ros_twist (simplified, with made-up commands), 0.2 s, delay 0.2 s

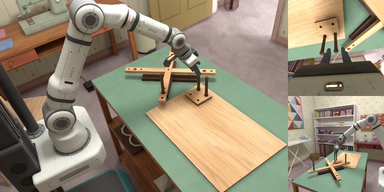R 683 -29 146, 42 -2 -91, 4 100 0, 34. Base. Camera 115 -828 873, 26 71 -65, 88 -45 -14

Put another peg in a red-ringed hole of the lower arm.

twist: {linear: {x: 0.019, y: -0.002, z: -0.091}, angular: {x: 0.00, y: 0.00, z: 0.00}}
gripper: {position: 0.034}
cmd_vel: {linear: {x: 0.000, y: 0.000}, angular: {z: 0.00}}
